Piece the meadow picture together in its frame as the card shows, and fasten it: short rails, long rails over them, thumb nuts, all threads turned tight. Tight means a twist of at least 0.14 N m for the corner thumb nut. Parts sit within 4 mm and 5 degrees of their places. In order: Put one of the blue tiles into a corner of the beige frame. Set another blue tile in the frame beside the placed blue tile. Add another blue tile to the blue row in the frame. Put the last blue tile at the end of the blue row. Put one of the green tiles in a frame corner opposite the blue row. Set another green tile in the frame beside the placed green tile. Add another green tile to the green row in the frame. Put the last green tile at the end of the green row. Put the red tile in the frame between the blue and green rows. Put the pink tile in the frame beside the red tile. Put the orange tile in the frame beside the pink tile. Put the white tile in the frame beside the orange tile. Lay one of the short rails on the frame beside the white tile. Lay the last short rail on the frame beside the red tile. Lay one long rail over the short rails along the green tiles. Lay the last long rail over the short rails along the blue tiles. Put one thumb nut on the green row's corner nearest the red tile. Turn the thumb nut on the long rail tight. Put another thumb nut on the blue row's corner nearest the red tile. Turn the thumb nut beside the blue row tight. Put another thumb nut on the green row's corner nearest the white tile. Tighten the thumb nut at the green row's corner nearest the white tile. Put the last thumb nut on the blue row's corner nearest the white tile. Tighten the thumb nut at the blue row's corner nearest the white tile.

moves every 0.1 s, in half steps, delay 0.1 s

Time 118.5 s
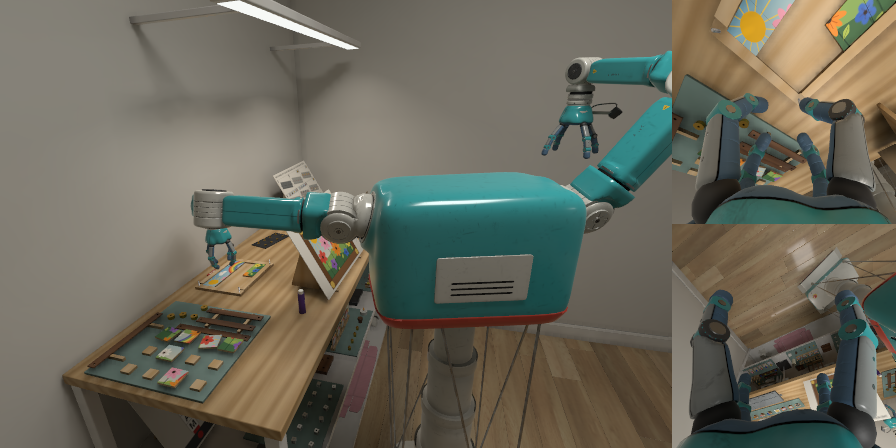C521 R667550508500600500400500500126t500427623i572500623m500572623r428500623e683507438 L397635521505600499538499593049t500531623i531500623m500469623r469500623e421565456

L454498386501504502500
L455498387499504503500
L451498385499504503500
L451498385501504502500
L452506387501504502500
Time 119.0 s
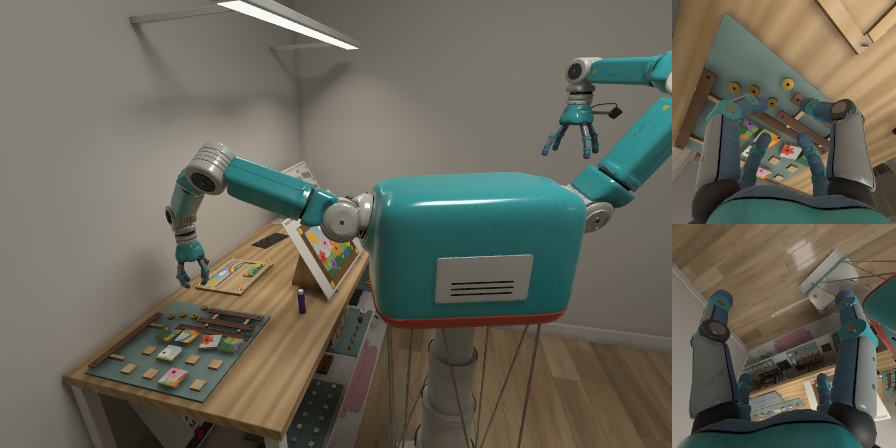C521 R668550508500600500400500500126t500427623i572500623m500572623r428500623e683507438 L384635490502600499542500591049t500531623i531500623m500469623r469500623e428540451

L455518392501504502500
L463546410501504502500
L473568435
L486568464
L494554485
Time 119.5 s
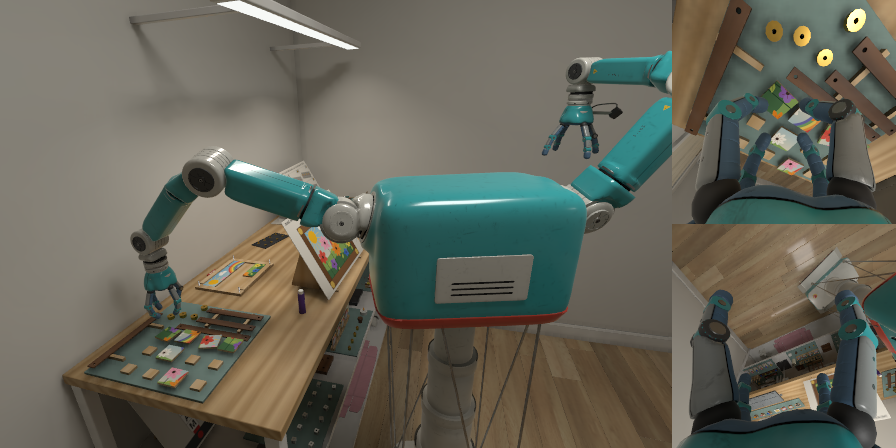C521 R668550508500600500400500500126t500427623i572500623m500572623r428500623e683507438 L373645464500600500545500590049t500531623i531500623m500469623r469500623e426544447

L499528498
hold
hold
hold
hold
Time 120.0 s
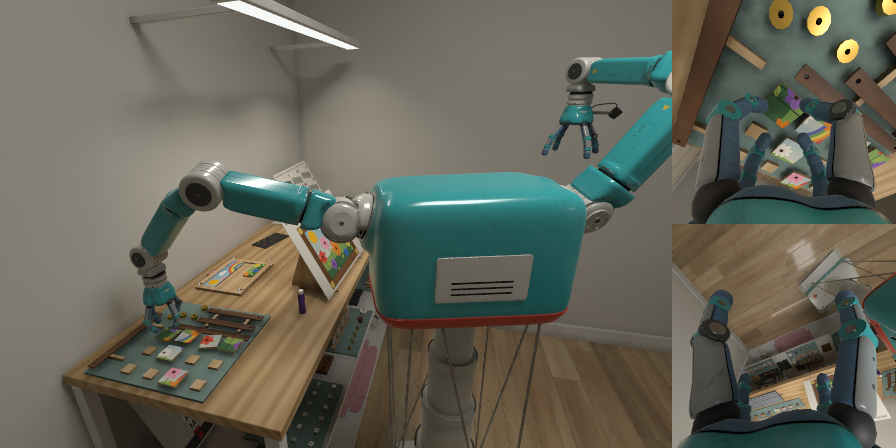C521 R668550508500600500400500500126t500427623i572500623m500572623r428500623e683507438 L372652463500600500545500589049t500531623i531500623m500469623r469500623e424550446

hold
hold
L499514498
L496530498
L497536499
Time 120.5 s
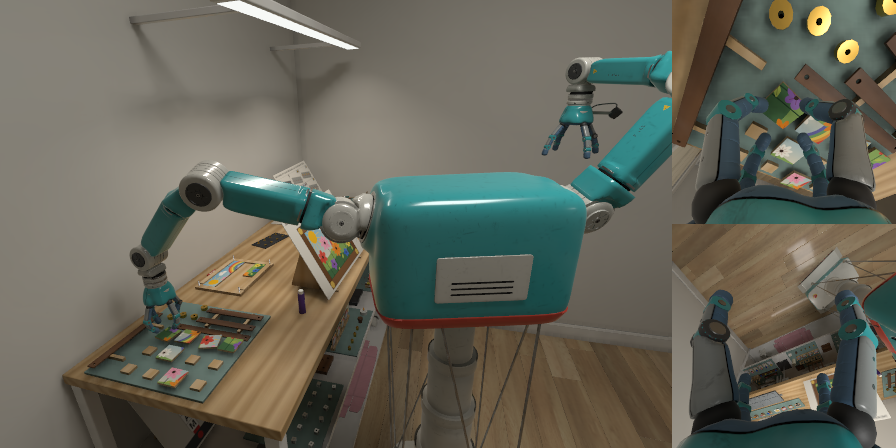C521 R668550508500600500400500500126t500427623i572500623m500572623r428500623e683507438 L372653463500600500545500589049t500531623i531500623m500469623r469500623e423551446

L498528501
L500514500
hold
hold
hold
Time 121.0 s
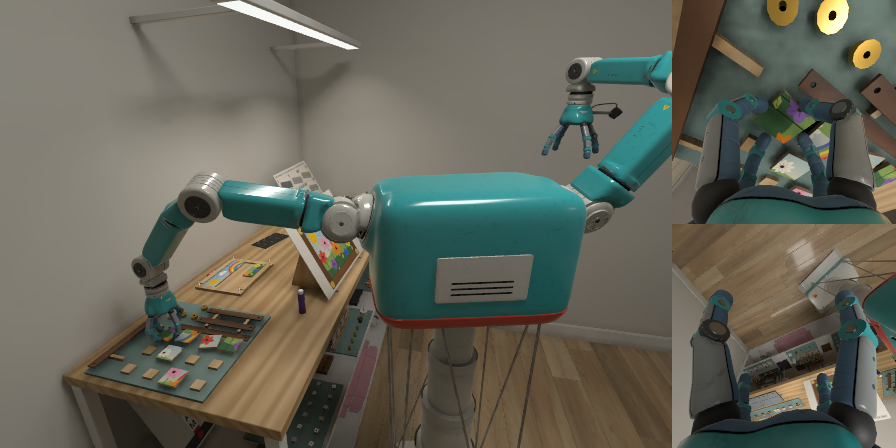C521 R668550508500600500400500500126t500427623i572500623m500572623r428500623e683507438 L372659463500600500545500589049t500531623i531500623m500469623r469500623e422556445

Lt500495500i496500500m500505500r505500500
hold
Li496500500m500505500r506500500
Lt500499500i499500500m500503499r503500499
Lt500496498i494500498m500507497r507500497
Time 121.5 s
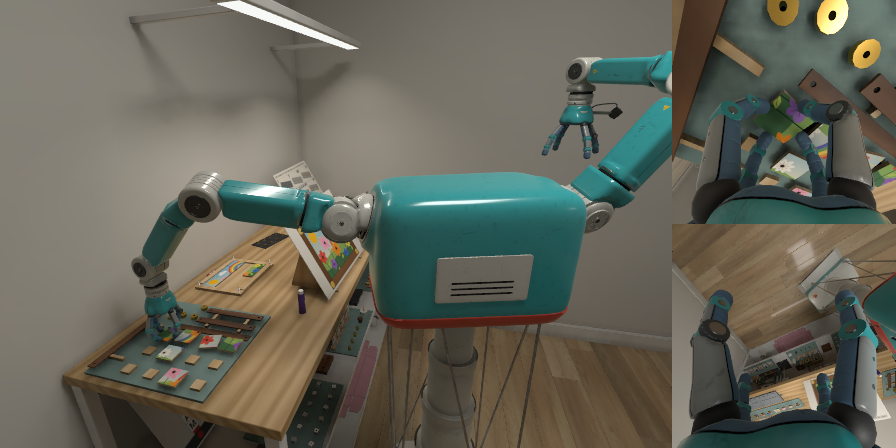C521 R668550508500600500400500500126t500427623i572500623m500572623r428500623e683507438 L372659463500600500545500589044t500528623i529500623m500471624r471500624e422556445

Lt500495498i493500498m500508497r508500497
Lt500493498i491500497m500510497r510500497
Li491500497r510500497
Lt500496499i491500498
hold
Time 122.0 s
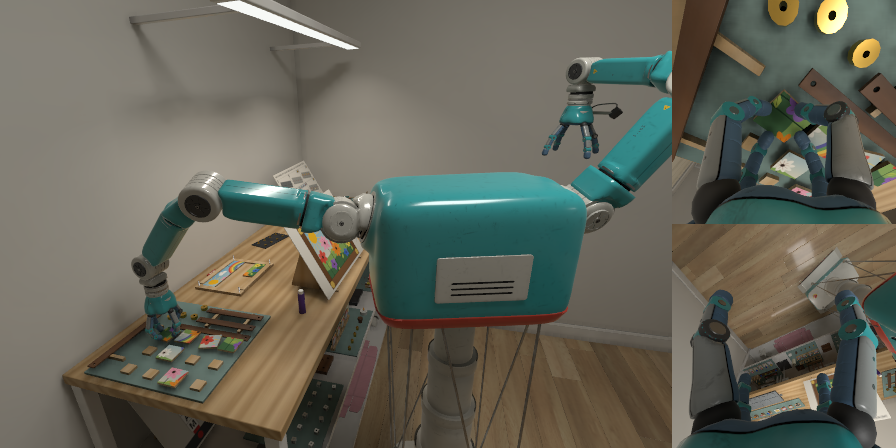C521 R668550508500600500400500500126t500427623i572500623m500572623r428500623e683507438 L372659463500600500545500589037t500524622i527500622m500474622r474500623e422556445

hold
L500492500
L500480500
L500466500
L504456502
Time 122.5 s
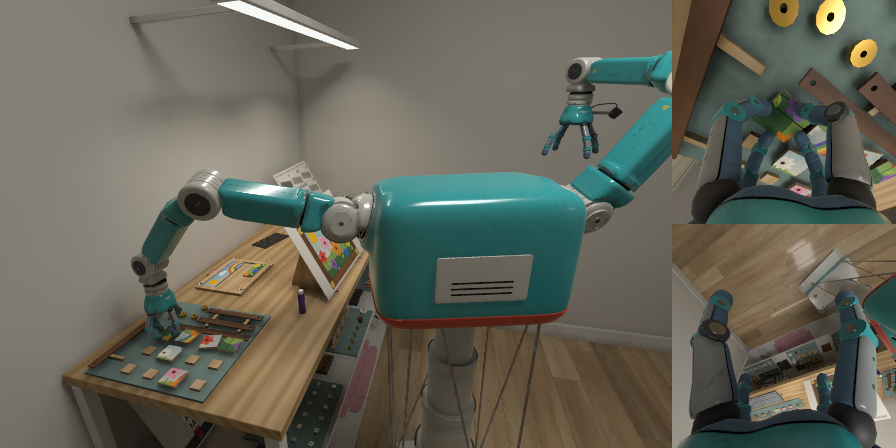C521 R667550508500600500400500500126t500427623i572500623m500572623r428500623e683507438 L372657463500600500545500589037t500524622i527500623m500474623r474500623e422554446

L504446507500492500500
L507440512500482500500
L510438522499470498500
L515442533499458498500
L519454544499450498500
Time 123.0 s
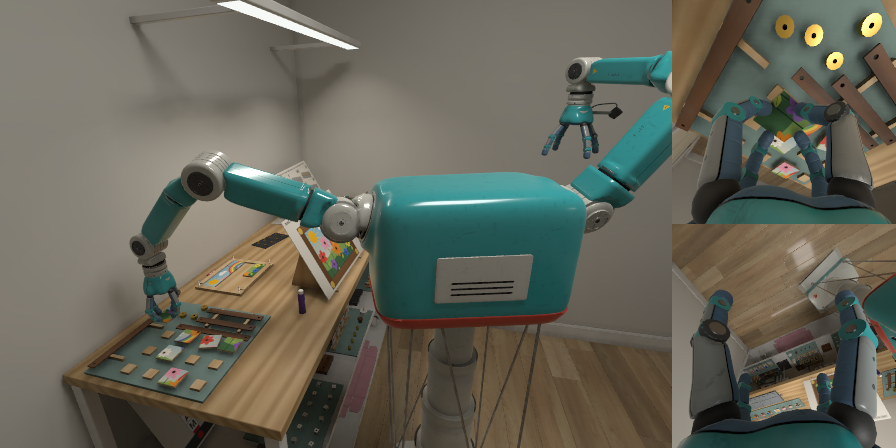C521 R668550508500600500400500500126t500427623i572500623m500572623r428500623e683507438 L373643465500600500533500594037t500524622i527500623m500474623r474500623e426543448

L523464554499444498500
L526478559499438498500
L528488563497432499500
L528494563497426499500
L529498564497422499500
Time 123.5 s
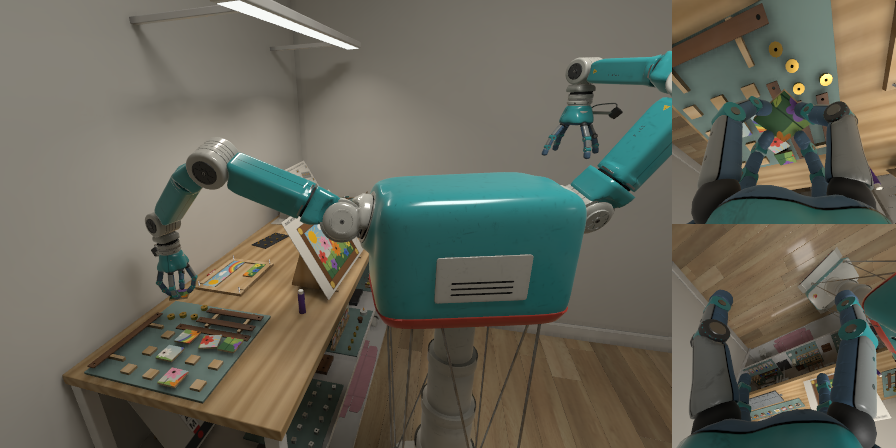C521 R668550508500600500400500500126t500427623i572500623m500572623r428500623e683507438 L379635480502600499480501598037t500524622i527500623m500474623r474500623e429538451

L529498564497420499500
L528498563497416499500
L528498563497414499500
L528498563496414500500
L526498564496414500500e470584473
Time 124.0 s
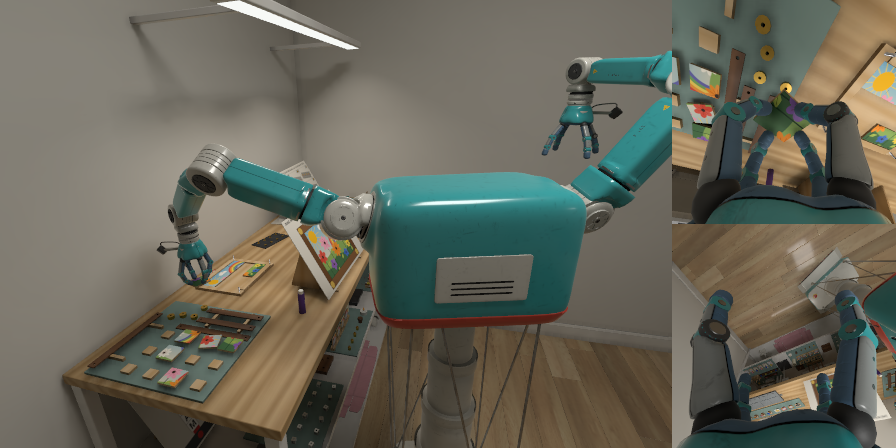C521 R668550508500600500400500500126t500427623i572500623m500572623r428500623e683507438 L387635497504600499418504558037t500524622i527500623m500474623r474500623e426544452

L525498562496412500500m500509497
L528498567496414500500
L527498565496416500500
L529498564496418500500
L528498563494422501500
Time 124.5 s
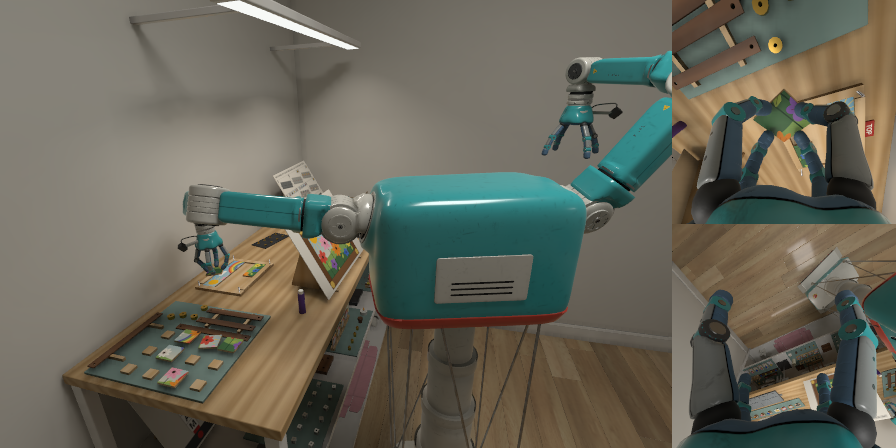C521 R668550508500600500400500500126t500427623i572500623m500572623r428500623e683507438 L395635515506600498402506482037t500525622i527500623m500474623r474500623e421565452

L528498563494426501500
L528502563496430500500
L528508563496434500500
L526516559496440500500
L523528554496448500500
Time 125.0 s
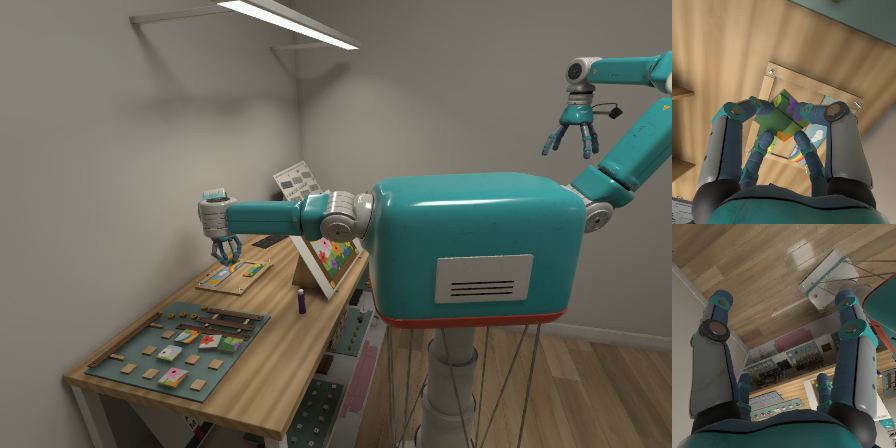C521 R668550508500600500400500500126t500427623i572500623m500572623r428500623e683507438 L402636532508600497435503425037t500525622i527500623m500474623r474500623e423576465

L520540546496456500500
L516550535498466501500
L510552522498478501500
L503548510500490500500
L502540503
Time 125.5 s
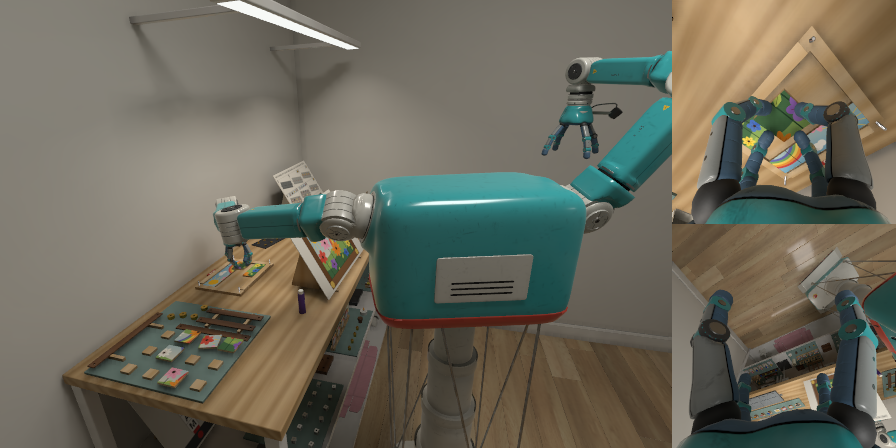C521 R668550508500600500400500500126t500427623i572500623m500572623r428500623e683507438 L407648544509600497466500406037t500525622i527500623m500474623r474500623e428586478

L502530499
L499522498
L499512498
hold
hold
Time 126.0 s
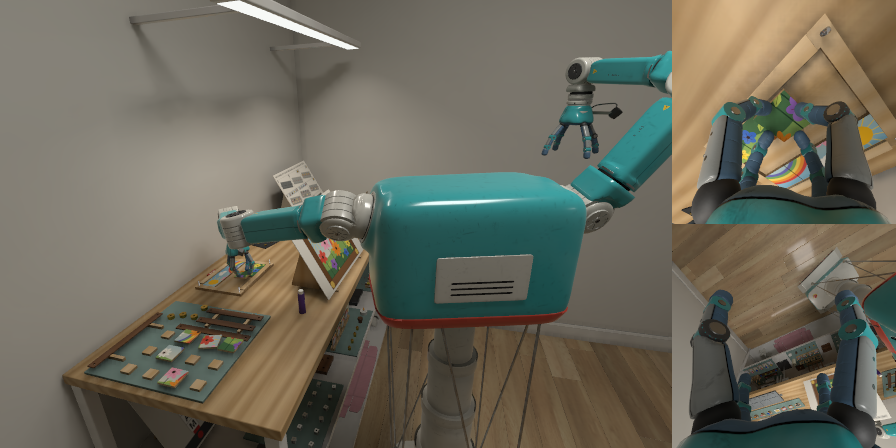C521 R668550508500600500400500500126t500427623i572500623m500572623r428500623e683507438 L408656544509600497467500406037t500525622i527500623m500474623r474500623e430590479

hold
hold
hold
hold
L499502498
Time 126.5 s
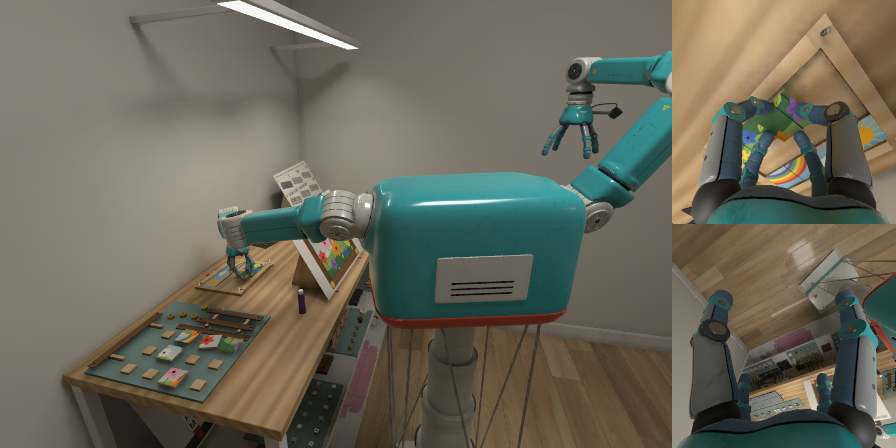C521 R668550508500600500400500500126t500427623i572500623m500572623r428500623e683507438 L408656544509600497467500406037t500525622i527500623m500474623r474500623e430590479

L499510498
L499516498501500497500
L499514498
L502510499500500500500
L502506499
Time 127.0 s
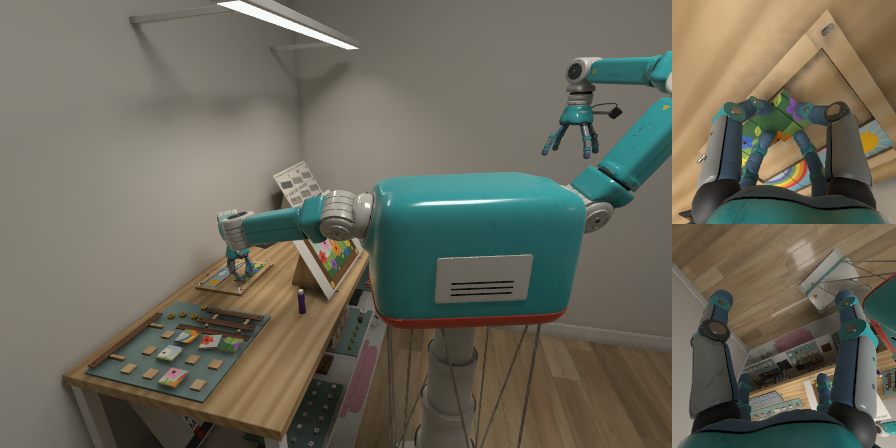C521 R668550508500600500400500500126t500427623i572500623m500572623r428500623e683507438 L407659544510599498467501406037t500525622i527500623m500474623r474500623e431591480

L503500501
L504498502
L504496502
hold
hold
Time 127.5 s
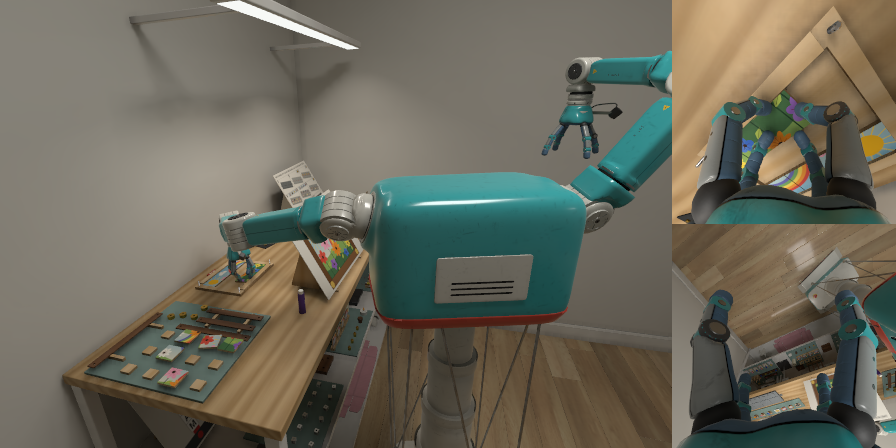C521 R668550508500600500400500500126t500427623i572500623m500572623r428500623e683507438 L408660545510600497467501405037t500525622i527500623m500474623r474500623e431592480

hold
Lt500497499i492500497m500508497r508500497
Lt500501500i497500499m500503499r503500499
Lt500505501i503500500m500497500r497500500
Lt500507501i505500500m500495500r495500500
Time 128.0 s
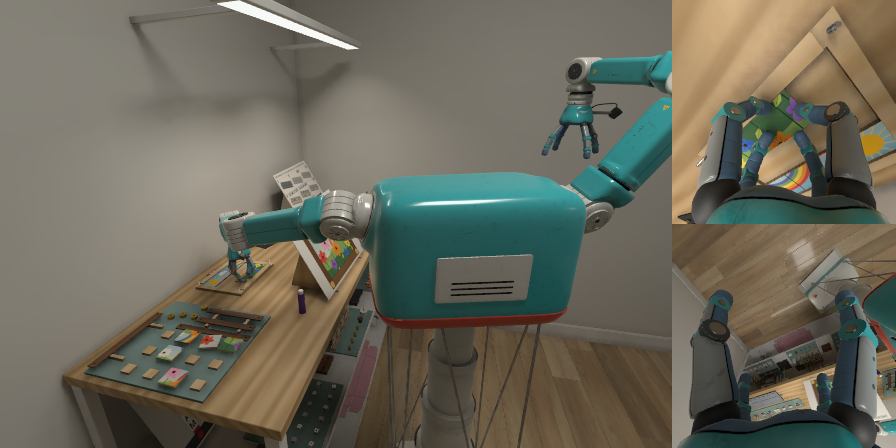C521 R668550508500600500400500500126t500427623i572500623m500572623r428500623e683507438 L408660545510600497467501405037t500525622i527500623m500474623r474500623e431592480

Lm500494501r494500501
Lt500503500
Lr498500500
hold
hold
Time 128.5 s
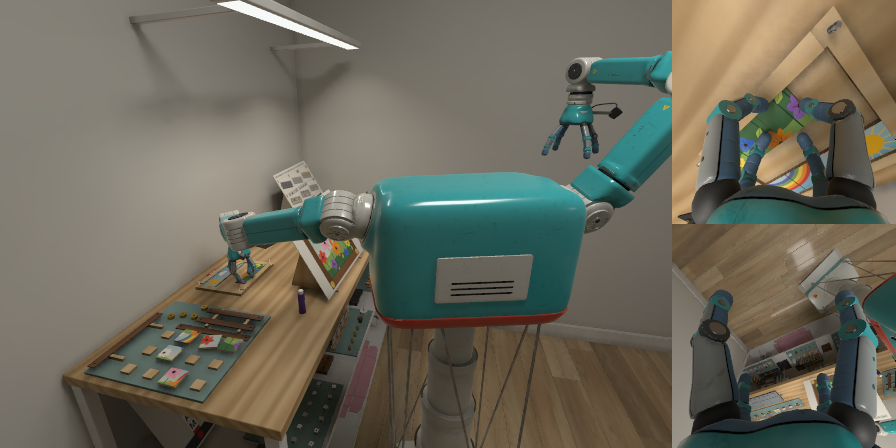C521 R668550508500600500400500500126t500427623i572500623m500572623r428500623e683507438 L408660545510599497467501405049t500531623i531500623m500469623r468500623e431592480

hold
L499478498
L501454497501500502500
L501426495501500506500
L503412485503500510500
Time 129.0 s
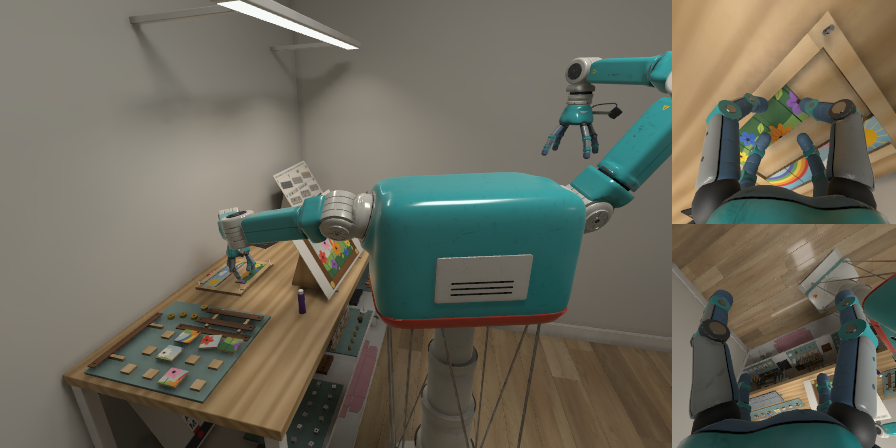C521 R667550508500600500400500500126t500427623i572500623m500572623r428500623e683507438 L408655545509600498467501405049t500531623i532500623m500469623r469500623e430589479

L504410460503500510500
L506422439502500508500
L508450430501500506500
L509478437500500504500
L506492464e494474466
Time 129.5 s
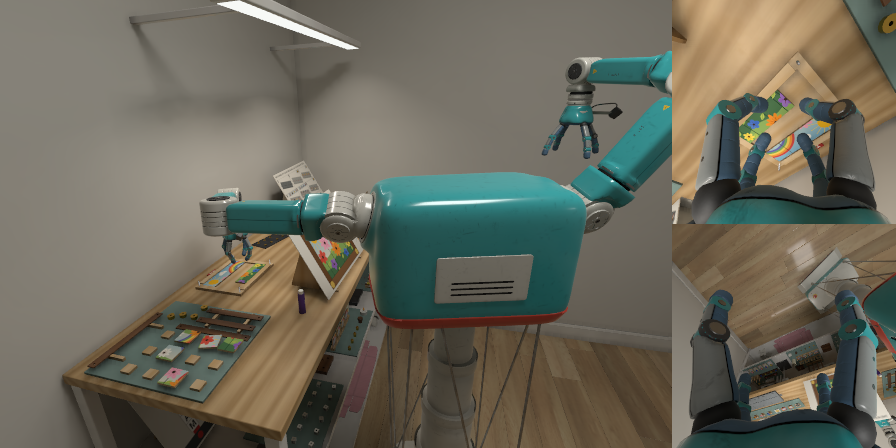C521 R668550508500600500400500500126t500427623i572500623m500572623r428500623e683507438 L409636533501600500467500405049t500531623i532500623m500469623r469500623e422573462

hold
L499500498
hold
hold
B500500501
